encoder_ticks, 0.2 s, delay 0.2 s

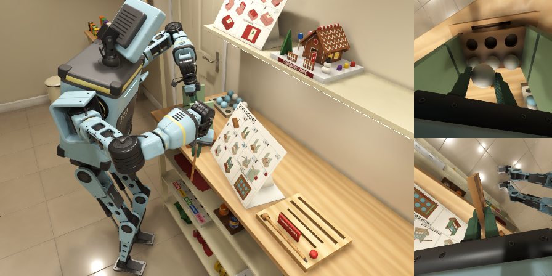R joints 112 46 -88 100 106 -95 -38, 457 -215 216, -14 11 -98, -99 -7 13, 9. L joints 139 55 -120 134 91 -68 -103, 381 218 192, 21 -8 -97, -1 100 -8, 42. Torso joints 480. Base. Camera 630 -1192 999, -11 81 -58, 99 14 1
3327,2570,1042,3189,3250,969,1615,9,3630,2677,680,3574,3079,1269,875,42,480,0,0,2048

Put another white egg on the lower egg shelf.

3326,2570,1042,3189,3250,970,1614,0,3579,2618,653,3581,3211,1182,587,38,481,0,0,2048
